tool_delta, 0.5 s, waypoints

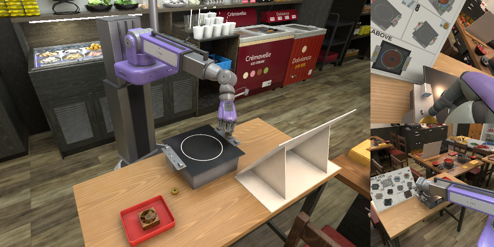R 189 555 792, -1 100 1, -2 1 -100, 18, tips 15 21 122, 15 74 123, 7 34 81, -8 29 71, -18 31 64. Base. Camera 668, 0 54 84, 100 0 0

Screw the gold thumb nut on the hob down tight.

R498500498499500373501t500500500i500500500m499502505r500502507l500500505 B500500500
